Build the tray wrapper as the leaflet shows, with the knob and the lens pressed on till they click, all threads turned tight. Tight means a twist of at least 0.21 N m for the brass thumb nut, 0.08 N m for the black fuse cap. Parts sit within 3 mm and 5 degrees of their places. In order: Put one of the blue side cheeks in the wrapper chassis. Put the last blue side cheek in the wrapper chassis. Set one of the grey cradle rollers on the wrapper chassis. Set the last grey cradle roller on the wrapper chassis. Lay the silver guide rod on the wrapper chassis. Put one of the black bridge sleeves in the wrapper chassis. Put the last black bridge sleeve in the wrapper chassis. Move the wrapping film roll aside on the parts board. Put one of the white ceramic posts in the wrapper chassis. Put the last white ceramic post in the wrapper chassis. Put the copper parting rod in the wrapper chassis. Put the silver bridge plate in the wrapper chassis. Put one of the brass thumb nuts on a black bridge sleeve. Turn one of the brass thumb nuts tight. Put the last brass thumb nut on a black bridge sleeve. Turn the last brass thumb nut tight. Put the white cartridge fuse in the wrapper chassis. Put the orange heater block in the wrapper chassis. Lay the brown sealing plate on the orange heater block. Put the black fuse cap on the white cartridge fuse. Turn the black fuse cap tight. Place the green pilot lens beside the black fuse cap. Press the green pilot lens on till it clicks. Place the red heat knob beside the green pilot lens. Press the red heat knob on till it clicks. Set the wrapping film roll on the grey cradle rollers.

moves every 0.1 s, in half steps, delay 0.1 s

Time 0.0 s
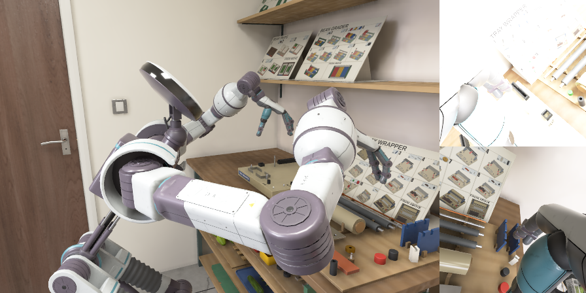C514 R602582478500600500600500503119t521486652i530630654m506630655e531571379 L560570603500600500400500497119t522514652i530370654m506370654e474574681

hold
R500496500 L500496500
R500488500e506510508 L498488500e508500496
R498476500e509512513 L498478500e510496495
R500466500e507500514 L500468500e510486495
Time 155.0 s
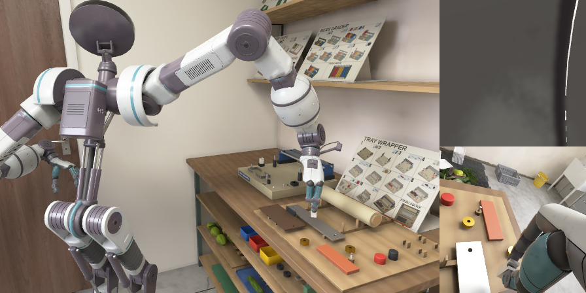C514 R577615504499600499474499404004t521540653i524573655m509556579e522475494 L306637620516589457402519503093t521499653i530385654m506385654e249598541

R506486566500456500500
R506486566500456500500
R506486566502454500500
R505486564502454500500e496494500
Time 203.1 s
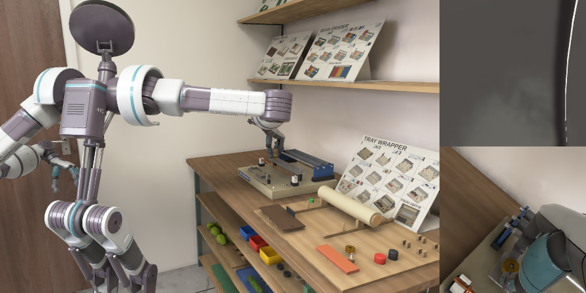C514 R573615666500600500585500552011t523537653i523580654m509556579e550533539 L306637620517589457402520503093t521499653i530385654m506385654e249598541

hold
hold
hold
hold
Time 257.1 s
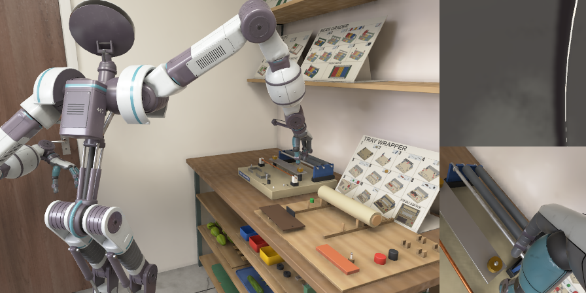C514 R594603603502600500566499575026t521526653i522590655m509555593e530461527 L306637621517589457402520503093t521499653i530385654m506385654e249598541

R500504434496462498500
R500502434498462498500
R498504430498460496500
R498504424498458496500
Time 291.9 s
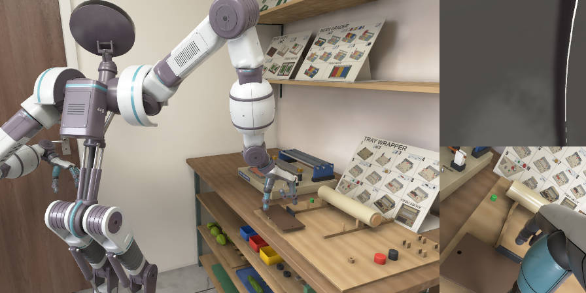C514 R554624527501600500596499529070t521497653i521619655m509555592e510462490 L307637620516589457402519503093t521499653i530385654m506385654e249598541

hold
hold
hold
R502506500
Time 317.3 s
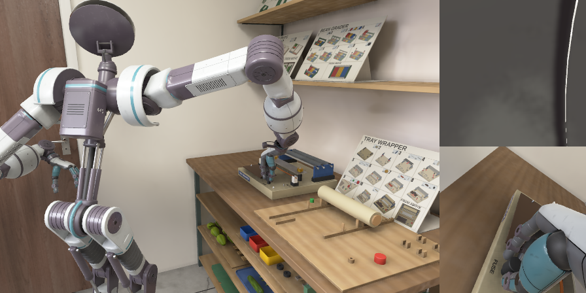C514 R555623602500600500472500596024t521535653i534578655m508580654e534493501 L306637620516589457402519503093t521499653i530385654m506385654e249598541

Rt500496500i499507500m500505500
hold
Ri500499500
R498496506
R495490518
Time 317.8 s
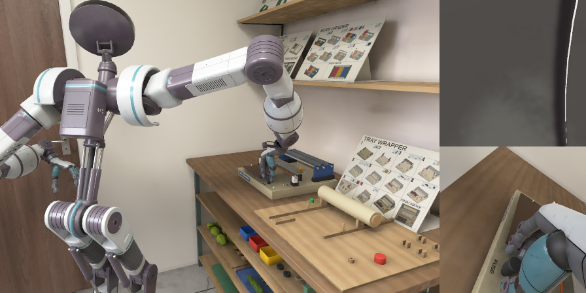C514 R555623602500600500472500596037t521529653i533587655m508587654e534493501 L306637620516589457402520503093t521499653i530385654m506385654e249598541

R487490521
R475496515
R469498514
R473498525t502505499
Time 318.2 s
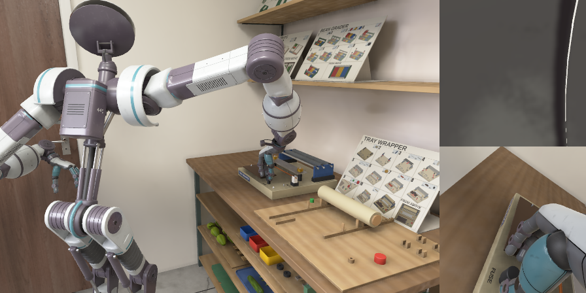C514 R552622605500600500472500596042t520525654i534587654m508587654e534492503 L307637620516589457402519503093t521499653i530385654m506385654e249598541

R484500535t501507499
R502500540t500508498e515516521
R518500535t497507499
R533500522t496504499
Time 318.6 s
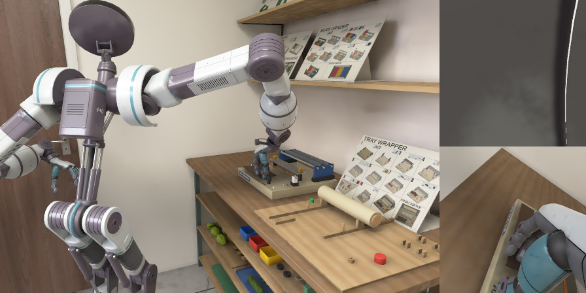C514 R548622611500600500473500596037t525530653i534587654m508587654e536492507 L306637620517589457402520503093t521499653i530385654m506385654e249598541

R540502504t495500500
R539502488t496497500
R527502473t496494501
R514502463t498492501
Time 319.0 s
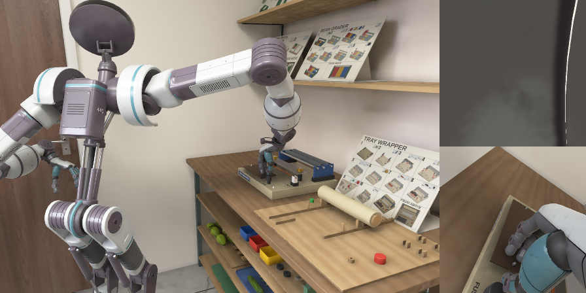C514 R555622613500600500472500596030t521537652i534587654m508587654e538495508 L306637620517589457402520503093t521499653i530385654m506385654e249598541

R496502462t501491502
R482502467t503491502
R469500480t506494502
R464500494t506498501
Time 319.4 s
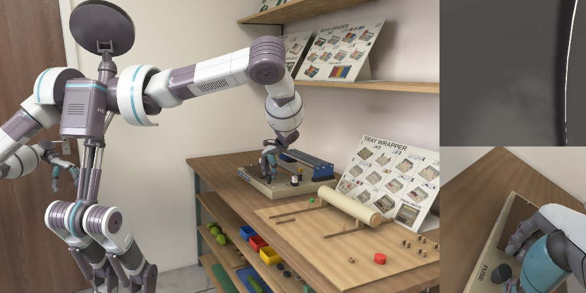C514 R556622606500600500472500596039t516527653i534587654m508587654e535493504 L307637620516589457402519503093t521499653i530385654m506385654e249598541

R467500510t505502500
R475500525t504504500
R486500531t502505499
R502500536t500507499e513514519
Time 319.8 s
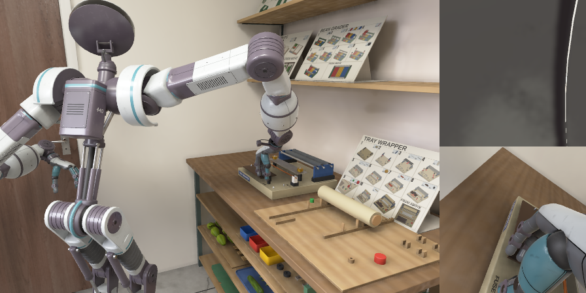C514 R549622607500600500472500596044t523523654i534587654m508587654e535491505 L306637620516589457402519503093t521499653i530385654m506385654e249598541

R518500533t498507499
R533500522t495506499
R540500506t493503499
R541502488t492498500
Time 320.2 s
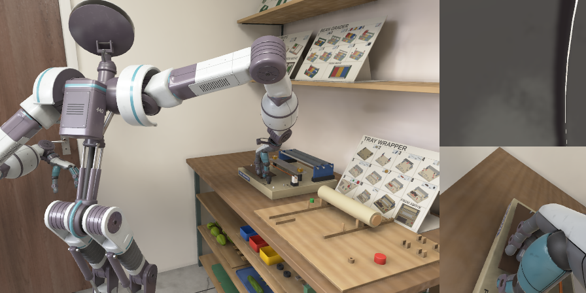C514 R551622614500600500473500596033t527533653i534587654m508587654e538494509 L306637620517589457402520503093t521499653i530385654m506385654e249598541

R529504474t494495500
R516504463t496492501
R496502462t499491501
R482500467t502492502
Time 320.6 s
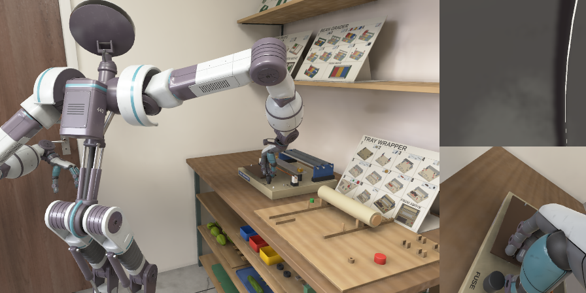C514 R557622610500600500472500596032t517535652i534587654m508587654e537494507 L307637620517589457402519503093t521499653i530385654m506385654e249598541

R471500478t505494502
R464500494t506497501
R466502508t506501500
R473502523t505504500
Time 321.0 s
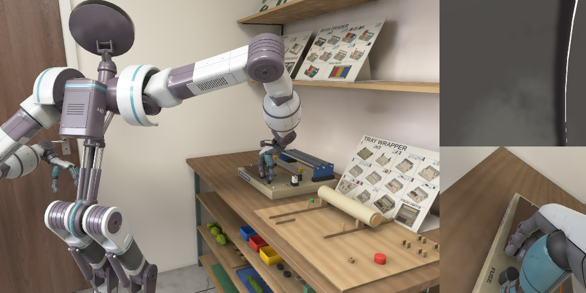C514 R552622605500600500472500596044t518523654i534587654m508587654e535491504 L306637620516589457402520503093t521499653i530385654m506385654e249598541

R486500533t504507500
R502500536t501508499e513514519
R518500533t499508499
R533500524t495506499
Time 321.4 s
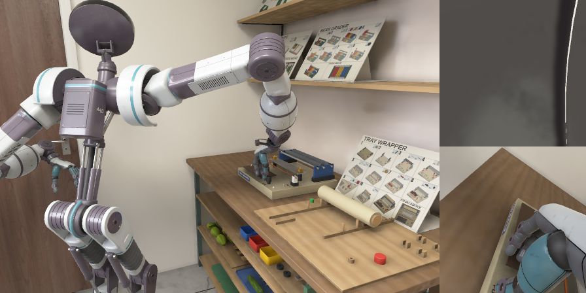C514 R548622611500600500472500596040t527526654i534587654m508587654e537492508 L306637620516589457402519503093t521499653i530385654m506385654e249598541

R540502504t493502499
R541502488t493499500
R529502474t494495501
R514502463t496492501
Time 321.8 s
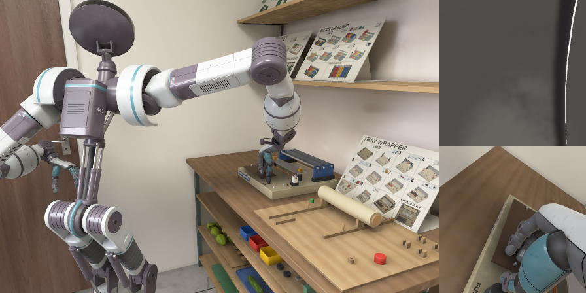C514 R555622613500600500472500596029t522537652i534587654m508587654e538494509 L306637621517589457402520503093t521499653i530385654m506385654e249598541

R498502462t499490502
R482502467t502490501
R480500471t505493501
R491500473t507497501
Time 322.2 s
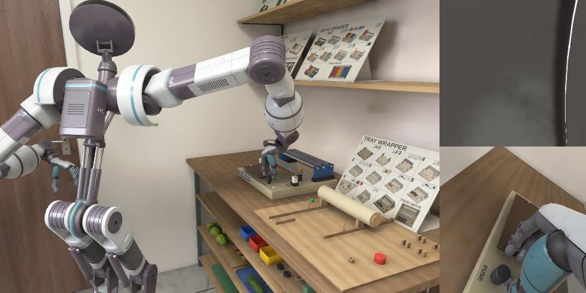C514 R556623606500600500472500596039t515528653i534587654m508587654e536493505 L307637620516589457402519503093t521499653i530385654m506385654e249598541

R503500480t505501500
Rt502503500
Rt500504500
R500502498
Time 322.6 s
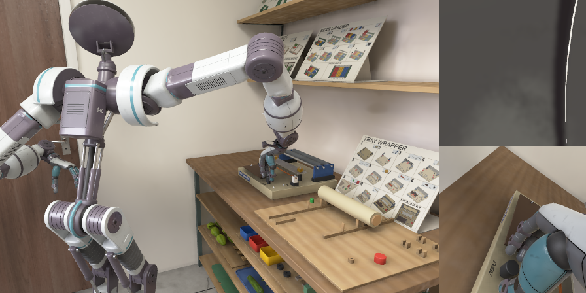C514 R555622602500600500472500596040t522526653i534587654m508587654e534492503 L306637620517589457402520503093t521499653i530385654m506385654e249598541

hold
hold
hold
R502502500500482500500
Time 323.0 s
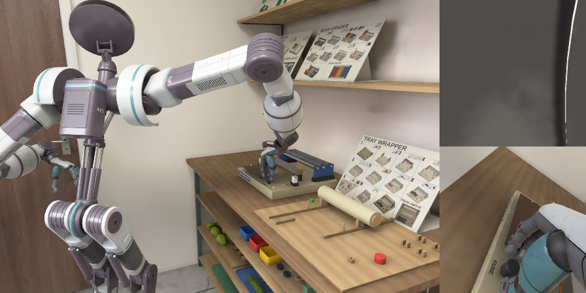C514 R555623602500600500472500596038t521529654i534587654m508587654e534492503 L306637620517589457402520503093t521499653i530385654m506385654e249598541

R502502500500448500500e516544507
R502504500500442500500
R504508500500468500500
R502510500
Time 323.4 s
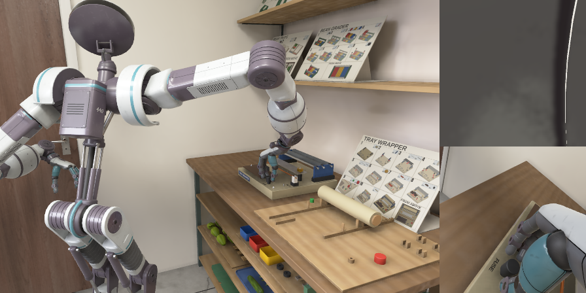C514 R555623602500600501447500585037t521529654i534587654m508587654e536498504 L306637620517589457402520503093t521499653i530385654m506385654e249598541

hold
hold
hold
Rt500504499i500497500m501497500
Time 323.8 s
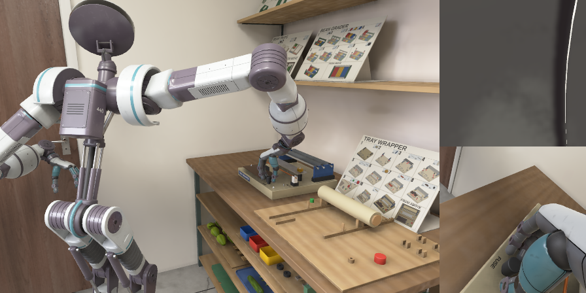C514 R555624602500600500444500583037t521529654i534587654m508587654e537499505 L306637620517589457402520503093t521499653i530385654m506385654e249598541

Rt500506500i500496500m501495500
Ri500496500
Rt500504500i500495500m500495500
Rt500504500i500496500m500495500
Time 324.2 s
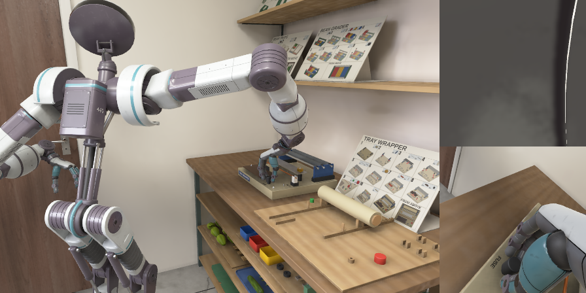C514 R555624602500600500444500583029t522534653i534583654m509583654e537499505 L306637620516589457402519503093t521499653i530385654m506385654e249598541

Rt500505500i500495500m500495500
Ri500495500m500495500
Rt500505500i500495500m500495500
Rt500500499i499500500m500495500
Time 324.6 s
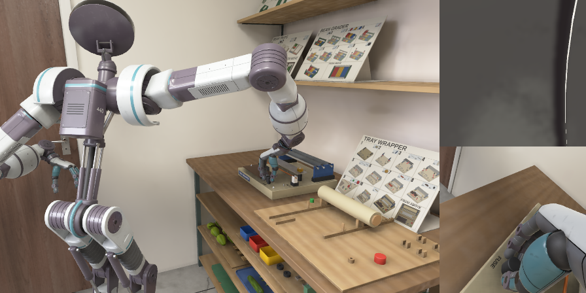C514 R555624602500600500444500583019t522538654i534578655m509577654e537499504 L306637620516589457402519503093t521499653i530385654m506385654e249598541

Rt500505498i500498499m500499499
Rt501512496i499495498m499496497
Rt501515496i499494498m499496497
Rt501513497m499495498
R500498500i499494498
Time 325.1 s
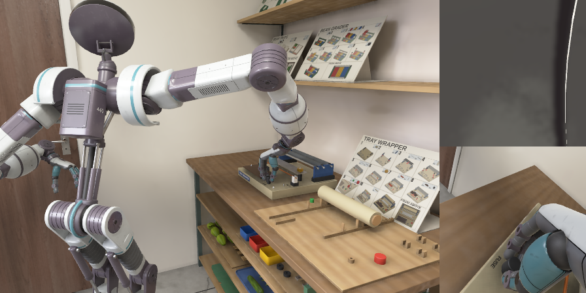C514 R555624602500600500444500583016t522540653i534577654m509575654e537499505 L306637620516589457402519503093t521499653i530385654m506385654e249598541

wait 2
Rt501513496i499493498m500495498
hold
Rt501514496
Rm500494498
hold
Rt501514496
Rt501515496i499492498
hold
R500498500500518500500t501516495m500493497
R498498500500550500500
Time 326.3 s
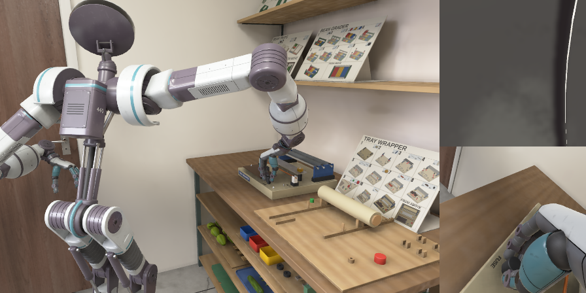C514 R555624602500600500444500583015t522540653i534576654m509575654e537499504 L306637620516589457402519503093t521499653i530385654m506385654e249598541

R498498500500572500500t501517495
R498498500500578500500m499493497
R498498500500572500500e487442513
R498498500500560500500
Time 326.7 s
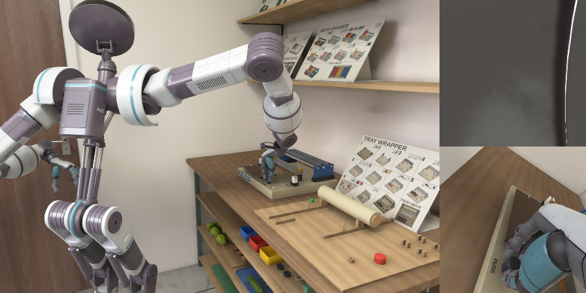C514 R555624602500600499487501599015t522540653i534576654m509575654e534489504 L306637620516589457402519503093t521499653i530385654m506385654e249598541

R498498502502552498500
R498498502502554498500e503448552
R500498502500564498500
R500498502500572500500e507462562
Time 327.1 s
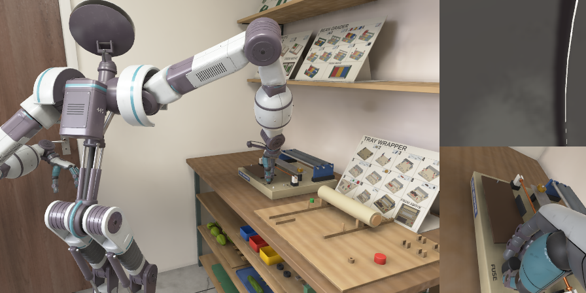C514 R555624602500600500525500597015t521540653i534576654m509575654e534478512 L306637620516589457402519503093t521499653i530385654m506385654e249598541

R500498502500578498500
R502498502500580498500
R502498502498580498500t506518495
R502498500498580500500
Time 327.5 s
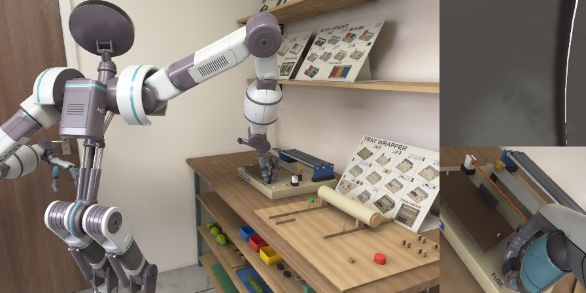C514 R555624602500600501577500564015t517540653i534575654m509576654e536473524 L306637620516589457402519503093t521499653i530385654m506385654e249598541

R500500502498580500500t509518495
R500500504498580498500
R500500502498580498500t512517495i498494498e528566507
R500500502498580500500
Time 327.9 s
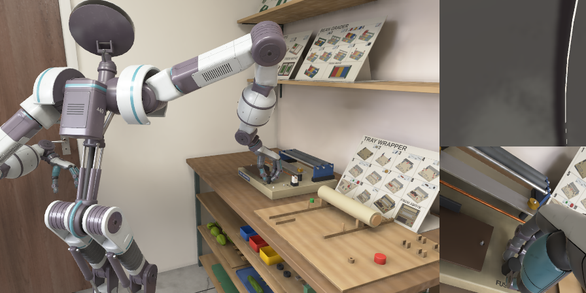C514 R555624602500600500600500510013t516541653i534574654m509575654e540481527 L306637620516589457402519503093t521499653i530385654m506385654e249598541

R502500500498580500500
R500500502500476500500t513516496i498493498
Rt514516495i498491497m500496498
Rt506516495i499493498m500498499
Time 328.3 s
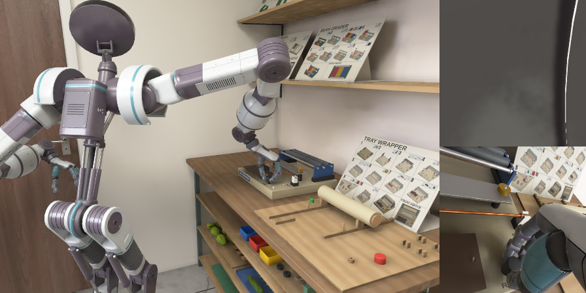C514 R555624601500600500598500480012t516541652i534576654m508571652e543489528 L307637620516589457402519503093t521499653i530385654m506385654e249598541

Rt501516495i498490497m500499500
hold
R502500506502502500500
R502500508502512500500
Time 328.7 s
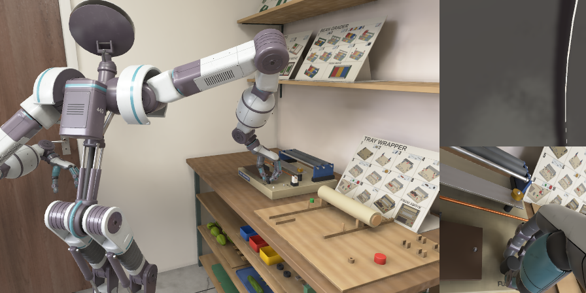C514 R554624601500600500599500490012t518542652i534577655m508571652e542486528 L306637620517589457402520503093t521499653i530385654m506385654e249598541

R504500508500522502500t502515496
R504500508500526502500
R502500508502526500500
R502500508502524500500
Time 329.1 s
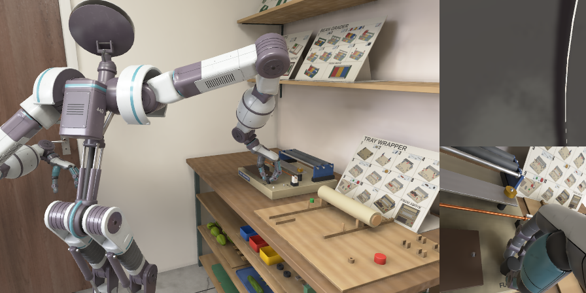C514 R554624601500600500597500476012t516542652i534576655m508571653e543490528 L306637620517589457402520503093t521499653i530385654m506385654e249598541

R502500506500524500500
R502500506500526500500
R502500506500526502500
R502500506500526502500
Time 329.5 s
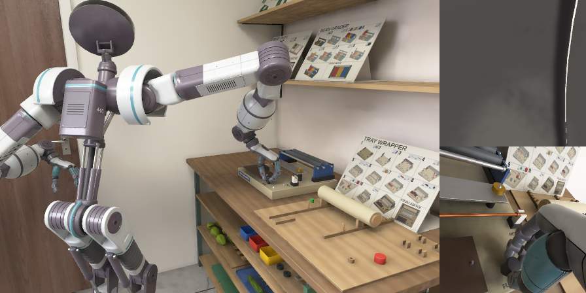C514 R554624602500600500590500457011t513542652i534575654m508573653e545497528 L306637620517589457402520503093t521499653i530385654m506385654e249598541

R502500506502524500500t509514496i498493497m500495498
R500500500500494500500
hold
Rt511514496
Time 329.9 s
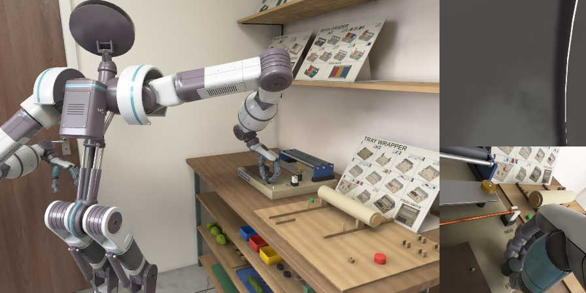C514 R554624602500600500586500449011t511543652i534575654m509573653e546500528 L307637620516589457402519503093t521499653i530385654m506385654e249598541

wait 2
Rt508510498i499495499m500496499
Rt502503500i500499500m500499500
Rt500499500i500501500m500501500
hold
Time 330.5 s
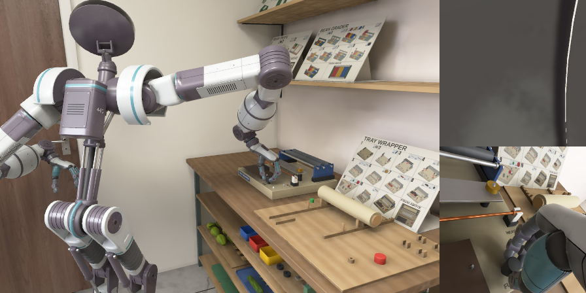C514 R554624602500600500587500451014t511541652i535576654m509574653e546499528 L306637620516589457402520503093t521499653i530385654m506385654e249598541

Ri500501500m500501500
Rt501499500i500501500m500502500
Rt501497500i500504500m500504500
Rt505491501i499509500m500509501
Rt509487501i499511500m500512501
Rt508491501i499507500m500508501
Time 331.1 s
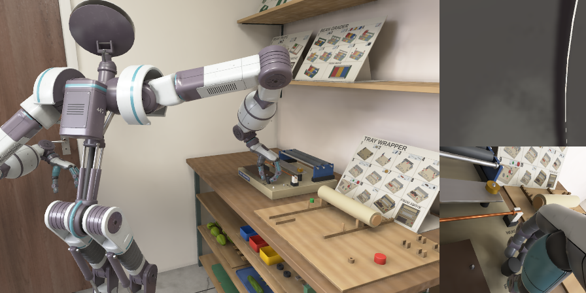C514 R554624602500600500587500451026t514535652i534583654m509581654e546499528 L306637620517589457402520503093t521499653i530385654m506385654e249598541

Ri500502500
Rt502500500i500499500
R500498500
R500492500
R500484500
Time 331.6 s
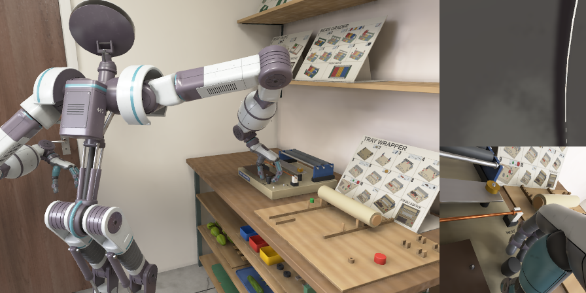C514 R554624602500600500587500451037t520529653i534587654m509587654e546499528 L306637620516589457402519503093t521499653i530385654m506385654e249598541

R500474500
R502466500
R508458498500494500500
R518456499500488500500i500499500m500499500
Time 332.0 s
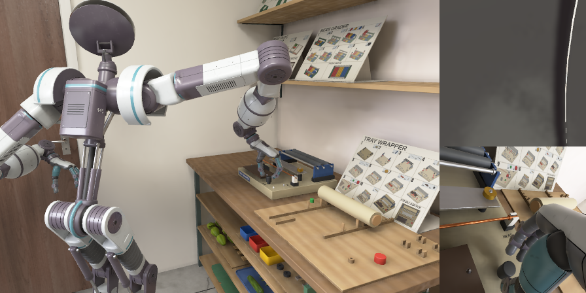C514 R555619602500600500587500451037t520529653i534587654m509587654e544494527 L306637620516589457402519503093t521499653i530385654m506385654e249598541

R536458496500480500500t501504500i500496500m500496500
R550464493500472500500
R565470487500462500500t501499500i500501500m501500500
R573476482500456500500t501503500i500499500m500498500
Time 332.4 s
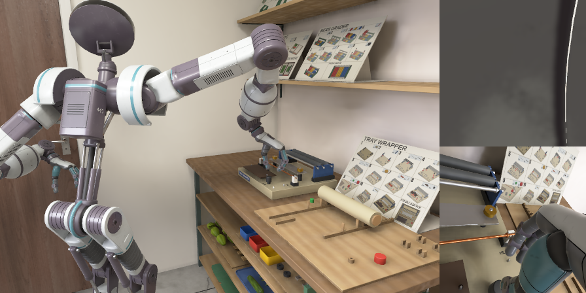C514 R562610601500600500593500464031t521532653i534584654m509584654e539481525 L306637620517589457402520503093t521499653i530385654m506385654e249598541

R577480476502454500500t500500501m500499500
R576484470502454500500t500501500i500499500m500499500
R574490464502454498500t500508499i500496500m500496499
R570498460502454498500t500502500i500501500m500499500
